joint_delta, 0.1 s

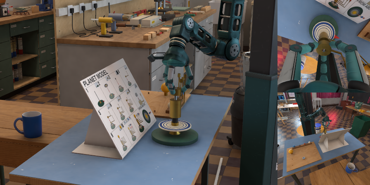R joints -81 -2 125 18 -88 157, 100 324 196, 0 -1 -100, 32 -95 1, 36, tips 0 -26 152, 23 13 152, -23 13 151. Torso joints 820. Base. Camera -968 1609 647, 67 -69 -27, -71 -70 0

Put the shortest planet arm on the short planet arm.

R500489476501534489485t500512495i485491493m513492494 B500500500
